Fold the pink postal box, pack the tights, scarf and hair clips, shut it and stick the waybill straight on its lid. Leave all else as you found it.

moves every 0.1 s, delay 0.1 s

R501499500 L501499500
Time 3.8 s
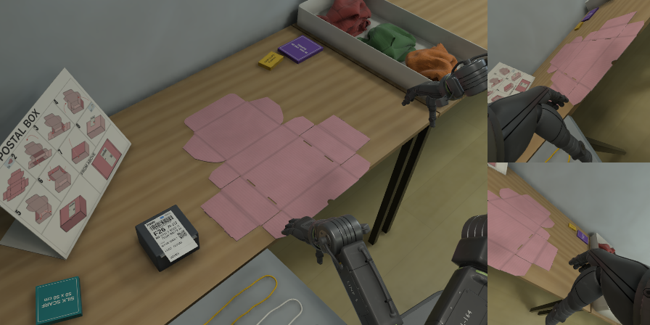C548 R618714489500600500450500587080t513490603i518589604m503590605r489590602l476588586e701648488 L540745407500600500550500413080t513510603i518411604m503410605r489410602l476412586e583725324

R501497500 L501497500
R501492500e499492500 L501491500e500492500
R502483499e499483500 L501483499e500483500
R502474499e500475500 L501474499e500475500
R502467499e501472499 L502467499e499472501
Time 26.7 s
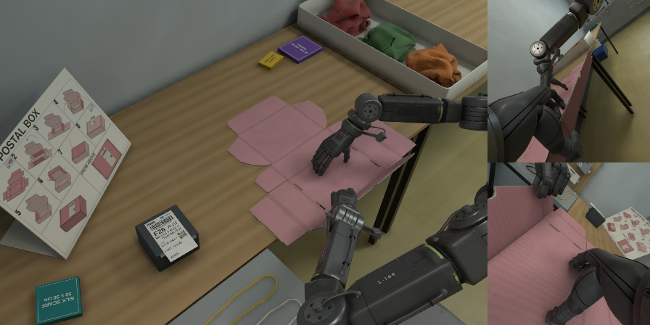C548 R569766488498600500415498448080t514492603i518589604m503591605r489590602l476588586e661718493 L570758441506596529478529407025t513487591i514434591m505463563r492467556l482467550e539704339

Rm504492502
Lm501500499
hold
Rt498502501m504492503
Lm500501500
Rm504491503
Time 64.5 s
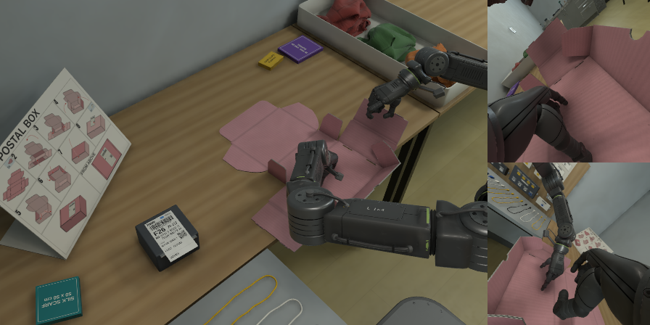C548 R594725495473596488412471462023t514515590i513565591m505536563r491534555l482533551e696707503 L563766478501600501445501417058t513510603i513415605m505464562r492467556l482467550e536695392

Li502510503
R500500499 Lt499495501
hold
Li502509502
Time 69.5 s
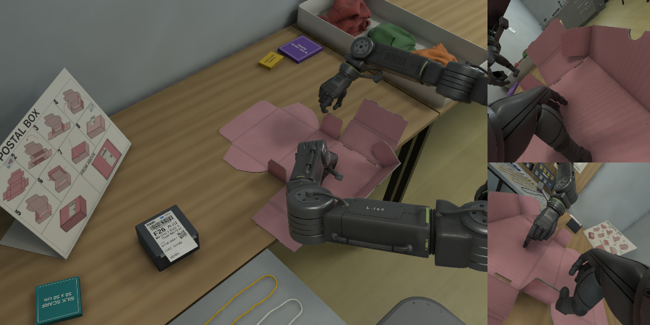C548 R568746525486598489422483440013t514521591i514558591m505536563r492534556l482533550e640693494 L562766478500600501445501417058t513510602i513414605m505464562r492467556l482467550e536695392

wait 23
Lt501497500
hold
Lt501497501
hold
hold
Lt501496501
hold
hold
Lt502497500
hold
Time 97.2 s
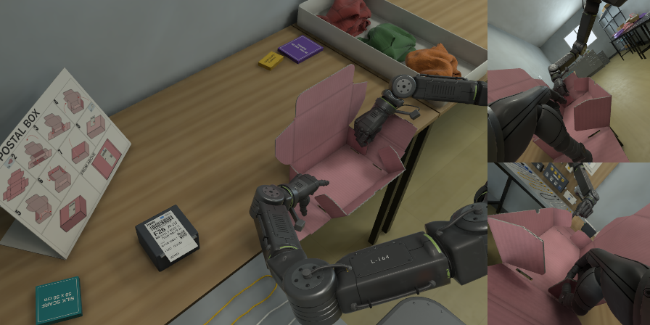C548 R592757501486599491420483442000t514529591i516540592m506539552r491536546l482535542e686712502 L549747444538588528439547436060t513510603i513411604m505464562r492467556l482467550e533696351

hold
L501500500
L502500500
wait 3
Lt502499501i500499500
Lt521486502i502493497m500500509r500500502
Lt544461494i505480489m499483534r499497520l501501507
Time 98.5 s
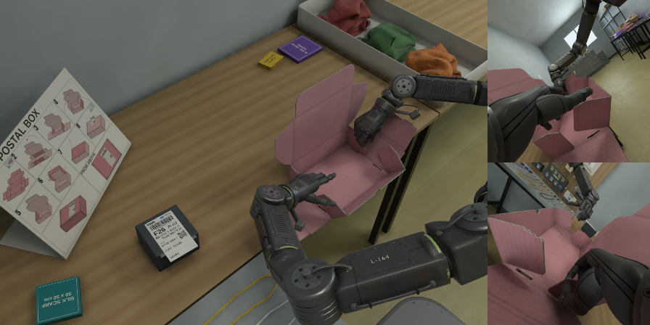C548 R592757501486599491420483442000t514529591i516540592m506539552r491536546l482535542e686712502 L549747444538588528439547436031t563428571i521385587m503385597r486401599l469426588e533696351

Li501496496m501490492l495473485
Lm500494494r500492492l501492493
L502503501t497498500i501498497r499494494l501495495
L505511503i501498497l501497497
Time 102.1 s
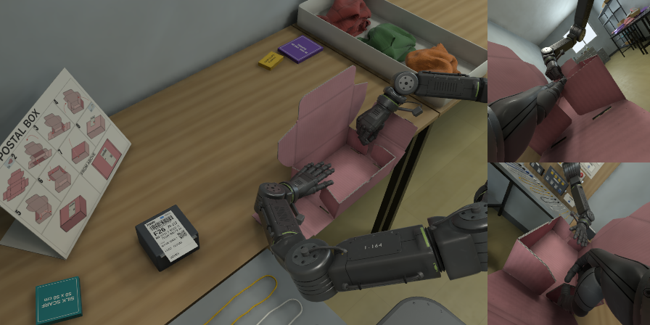C548 R594750500486599490421483441007t514523591i515546593m506538553r491536547l482535542e689709503 L552765461538588529440547436024t545412562i522379581m503371586r485378581l466397571e536709369

R534447509499501501500t499487501i498519498m500499505r500498506l501498506 Ll500502502
R543455516498503502500t499487506i498517499m500500505r500499503
R550468524497507504500t500491504m500500504l500500502 L503505497
R554481529496510506500t499496501r500500502l500500501 L503505497t505503501
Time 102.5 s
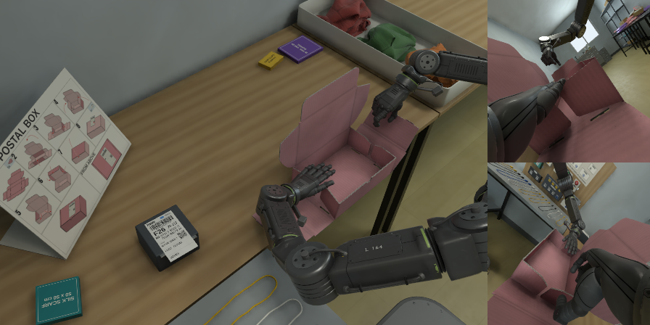C548 R606735504484598489419480444032t513508595i513568592m506537560r491535552l482533548e701702505 L553765460538588529441547435023t544411562i522379581m503371586r485378581l466398572e536709368

R557492533496512507500t500500497l500500501e558481487
R558498535496513508500t499502496m499500501l501499502 Lt507504501
R558501536495514508500t500502497r500500502l500500501 Lt507504501l500500501
R557502536495515508500l500500501 Lt507504502
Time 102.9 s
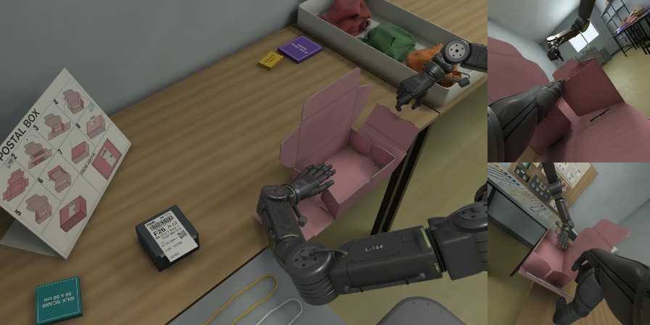C548 R624733515473596487415471457032t512508591i513570592m505537562r491534554l482533549e720696500 L553765460538588529441547435023t543412562i522379581m503371586r485378581l466397571e536709368

R545501528497512506500 Lt508504502
R527500517 Lt509505502
hold
Lt508504502
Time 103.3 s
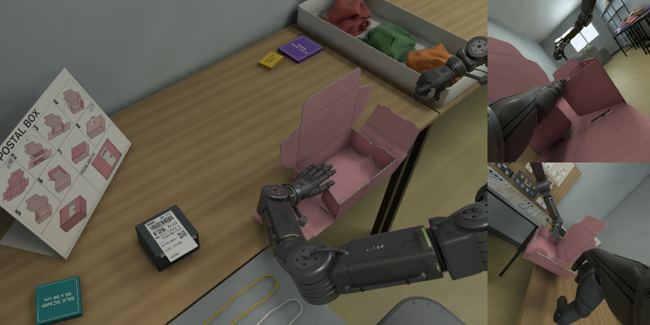C548 R635733523467594488412465467032t513509591i513570592m505537562r491534555l482533550e729691496 L553765460538588529441547434024t544412562i522379581m503371586r485378581l466397571e536709368

R500500499 Lt510505502
L501506497t508504502
Lt508504502
Rt501498504i500503505m500500505r500499502
Rt503493510i501510512m499505522r500497513l501497507 Lt507504502
Rt501486512i502517511m499526538r499513537l501503526
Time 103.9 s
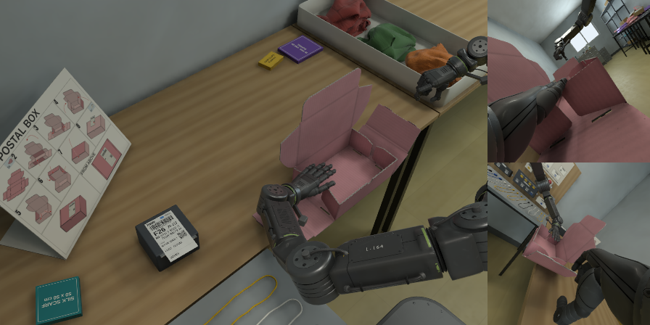C548 R636733523467594488412465467034t513508593i512572595m505537566r491533557l482533550e729691496 L553765460538588529441547435025t547413562i522379581m503371586r485378581l467397571e536709368

Rt499484508i504514506m498546535r497540545l497526539 Lt506504503
Rt499488503i505507502m498541521r498552531l495555527
Rt499494500m501524505l495547511
Rm501513499r501518499l496527497
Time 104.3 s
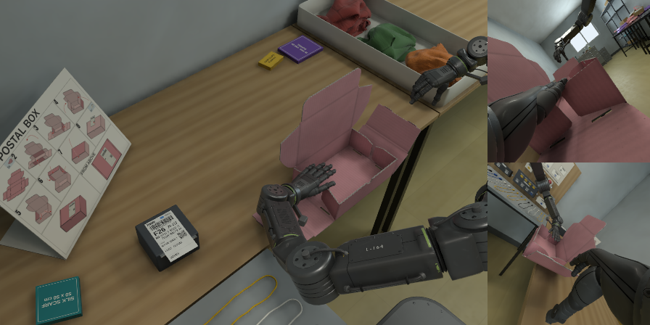C548 R636733523467594488412465467080t514491604i517590604m502580606r489575604l479570591e729691496 L553765460538588529441547435025t547413563i522379581m503371586r485378581l467397571e536709368

Rm501508499r500511498l499510496 Lt506504502l500502502
R501506498500501500500i500502499r500507499l499505497
R508525497500503499500
R511543495500504499500 Lt506504501
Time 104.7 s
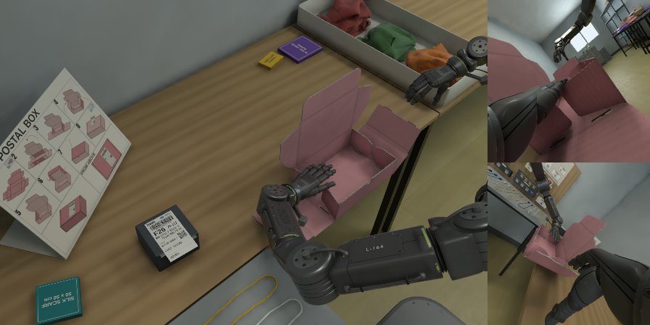C548 R636734522467594488412465467080t513490603i518587605m503589605r489590602l477586587e729692495 L553765460538588529441547435025t547413563i522379581m503371586r485378581l467397572e536709368

R506551493499500500500i500503499 Lt506503501l500501502
R494546491499493503500
R481529488498486506500 Ll499501502
R471510484497483507500 Ll499503503
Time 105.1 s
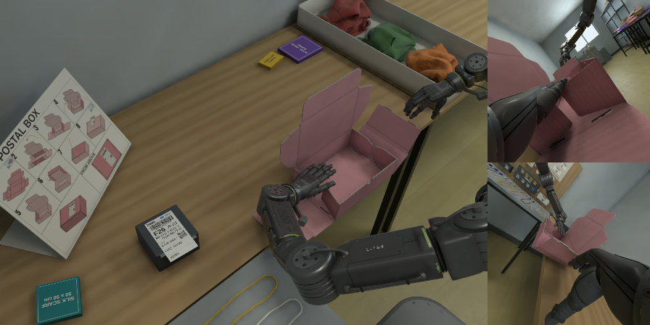C548 R637749521466593486413463466080t513489603i518588605m503590605r489590602l477585587e726699495 L553765460538588529441547435025t547413562i522379581m503371586r485378581l467397572e536709368

R463487477498484505500e472515511 Ll500504504
R458473470499487503500 Lt505503501l499501501
R455470467499489502500 Lt504503501l499499498
R454475466499489502500 Ll499498497
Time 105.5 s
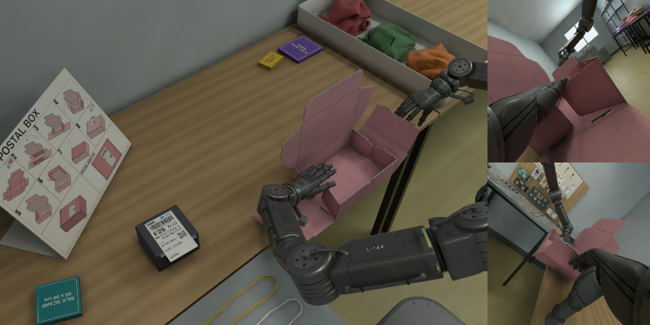C548 R625746513464591478423458453080t513489603i518588605m503590605r489590602l477585587e718703498 L553765460537588529440547435025t547413562i522379581m503371586r485378581l467399575e536709368

R455484467498489502500 Lt504503502l499499498
R456493467498490502500 Lt506503502l499499497
R457501469498491503500 Lt507504502l499499497
R461508471498491503500e463515503 Lt505503502l499499497
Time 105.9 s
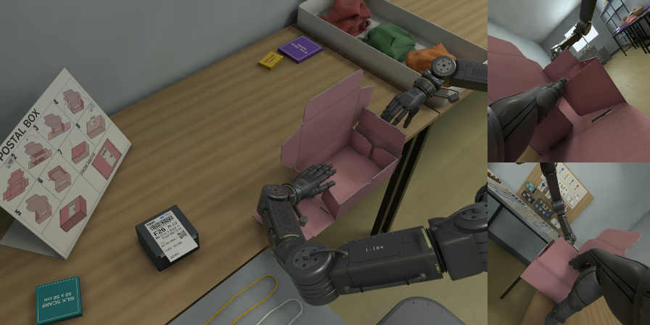C548 R611741502465589472429455445080t513489603i518588605m503589605r489590602l477585587e706708500 L553765460537588529440547435024t546413562i522379581m503371586r485378581l467398573e536709368

R469513477499492502500e467513501 Lt506504502l499499497
R477516484500493501500 Lt505503502l499499497
R484519489501495499500 Ll499500497
R489520492502496498500m500503499 Ll499500497
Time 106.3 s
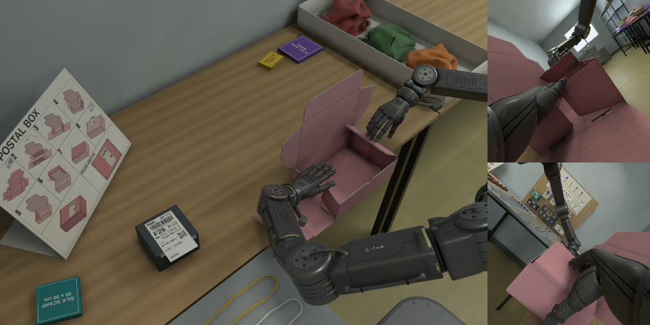C548 R601745496466588467436453440080t513489603i518588605m503588606r489590602l477585587e697712500 L553765460537588529441547435025t547413563i522379581m503371586r485378581l467397572e536709368

R494518495
R498514497502499498500m500502500 Ll499500498
hold
R500504499 Lt506504501
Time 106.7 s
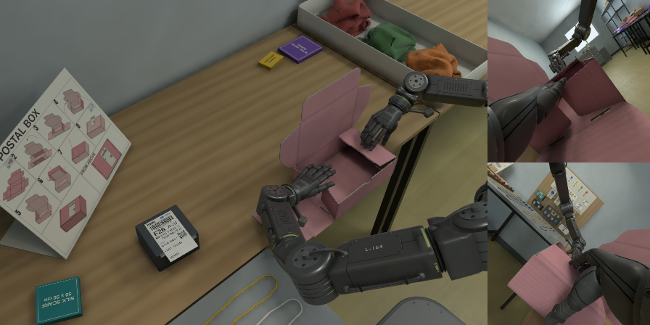C548 R599751494468589468437455437080t513489603i518589604m503591605r489590602l477585587e695714500 L553765460538588529441547434024t546412563i522379581m503371586r485378581l466397568e536709368

R500502499501500499500m500499500 Lr501500500l500500501
hold
Rm500498501 Lt507503501l500500502
Rt500505501i500499500m500497501r500499500l500498501 Lt509504501r500501500
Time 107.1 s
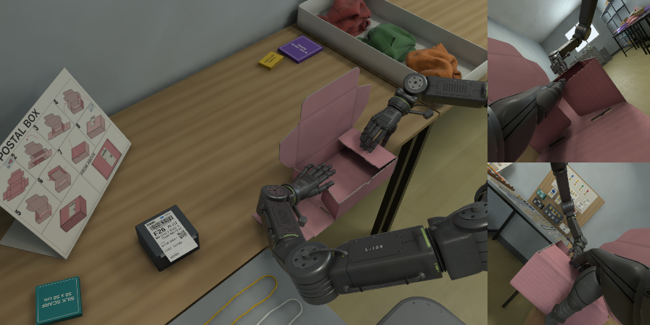C548 R599751494469590468436456437080t513489603i518589604m503592605r489590602l477585587e694714500 L553765460538588529441547434024t544412562i522379581m503371586r486378581l466396568e536709368

R496498496t500506501i500495501m500493500r500495500l500495503 Lt507503502l500501503
R491495492t500507501i500495501 Lt505503502
R490496491501500499500t499506500i500495500r500496500l500496502 Lt504503502
R492499492502499499500t499506500i500499499m500494500r500496500l500497501 Lr500500501
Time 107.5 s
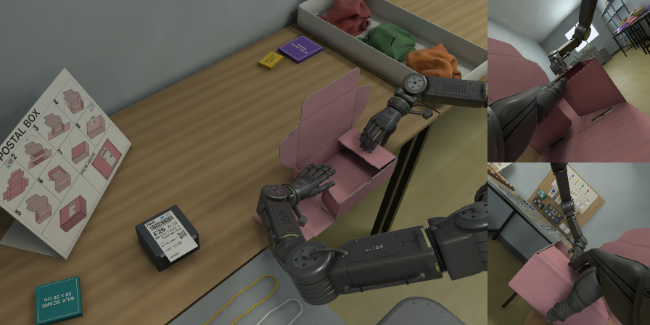C548 R598751493469590468436456437075t513496604i517582606m503585605r489585602l477580590e693714500 L553765460538588529441547435025t546413563i522379581m503371586r486379582l466395569e536709368

R494503494502499498500t500505500i500501499m500494501r500496500l500497501 Lt504502501l501502503
R496505496503499498500t500506500i500502498m500494500r500496500l500497501 Lt504502501r499500500
R496506496503499497500t500506500i500503498m500495500r500496500l500493501 Lt503502501l501503504
R496506497504499497500t500506500m500495500r500496500l500492501
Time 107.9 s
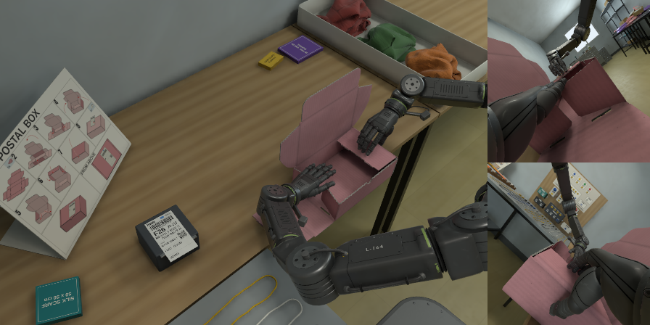C548 R596751491471591470436458435063t513503604i517579607m503579605r489581602l477576591e691714500 L553765460538588529441547435024t545412563i522379581m503371586r485379582l467396570e536709368

R496507497504499496500t500505500i501508498m500495500r500496500 Lt502502502r500499500
R497508497t500508500i500503499m500498500r500498500l500505499 Ll500503503
R498510497503500497500l500509499
R499510498504500496500t500508500i500499500 Lt502501501r501500500l499502502
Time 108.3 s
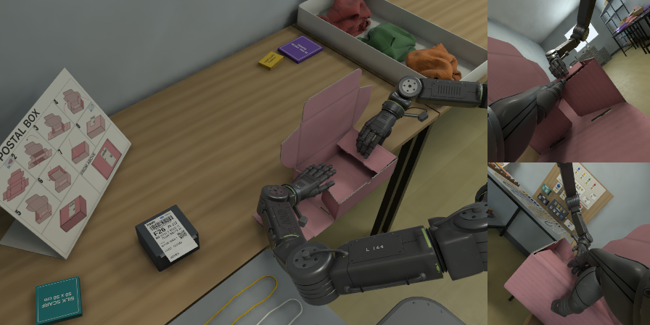C548 R595753491475593473435463433060t513506604i517583606m503575605r489577602l477573591e690714500 L553765460538588529441547435024t544412563i522379581m503371586r485378581l467398573e536709368

R499511499504499496500 Lr500499499
R500511499503499497500 Lt501501501
R501511500503499497500 Lt502501501
R501511500503499497500 Ll500501501
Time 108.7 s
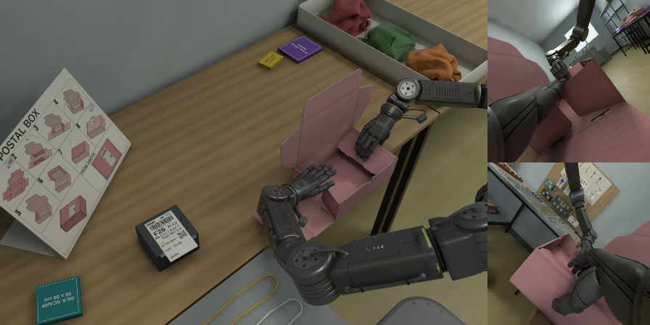C548 R596756491478595477434468432058t513508604i517583606m503576605r489577602l477578591e689714501 L553765459538588530440547435024t543412563i522379581m503371586r485377581l467398573e536709368

R502510500504499497500t500507500i500498501m500496501r500499500l500498501 Lt502501500
R502510500503499497500r500497500l500497501 Lt503502500l500500501
R502509500503499497500i500497500m500496500 Lt504502500
R502509501502499497500 Ll499501501
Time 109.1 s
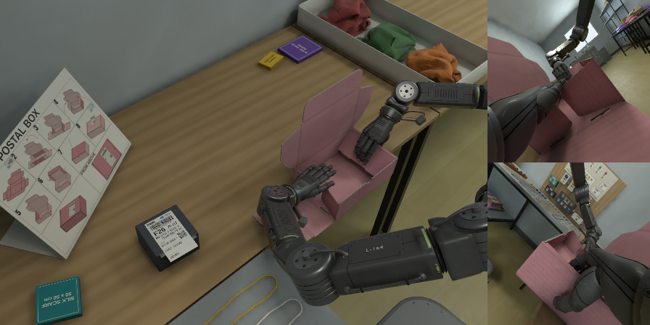C548 R596760492482596480434473430052t513512604i517581607m503573605r490575602l477576591e688714501 L553765459537588530440547435024t542412563i522379581m503371586r485377581l467396571e536709368

R502507501502499498500t500504500m500497500r500499500l500499500 Ll499501501
R503505501502499498500t500505499i500499499m500497500r500498500l500498500 Ll499502502
R503504502503500498500i500498500m500496500 Lt504502501l499501500
R503502502503500497500i500498500m500496500r500497500l500498500 Lt503501501
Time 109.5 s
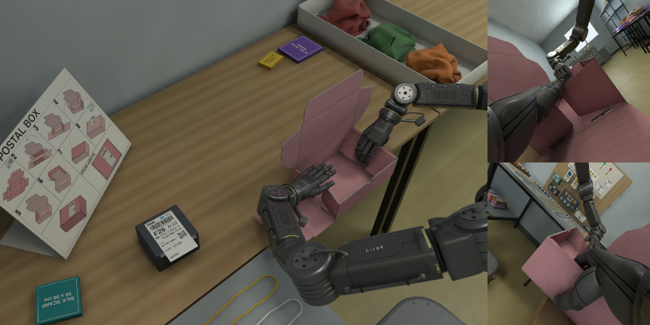C548 R597761492484597482434476428046t513516604i517578606m503572605r490573602l477573592e688714501 L553765459537588530440547435024t543412562i522379581m503371586r485377581l467398573e536709367

R503502502t500504500i500497500m501495500r500497500l500498500
R503501502502499498500t500505500m500496500e499494504 Lt502501501
R504501502502499498500t500505500i500497500r500498500l500499500e500494504 Lt501501500
R504500502503499498500t500506499i500497500m500495500r500498500l500498500e500495503 Ll499499498
